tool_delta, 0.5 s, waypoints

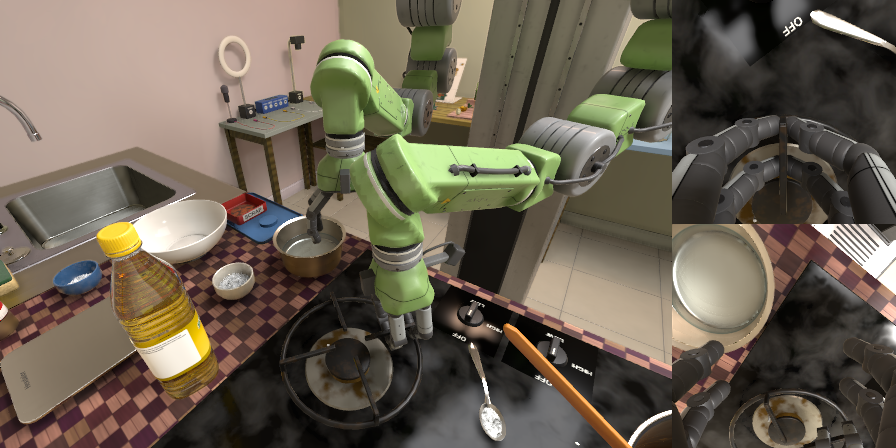R 5 325 462, 0 100 -1, 100 0 -5, 95, tips 19 -55 147, 18 55 147, -18 56 147, -18 -55 147. L 76 397 297, 9 100 2, 25 -1 -97, 0, tips 18 6 146, 18 -9 146, -18 -5 145, -18 4 146. Base. Camera 444, -3 56 83, 100 5 0

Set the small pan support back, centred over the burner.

R501501500500501500501t500500500i500500500m500500500r500500500 L495500527500498500500t500477486i502533480m500529481r500470479
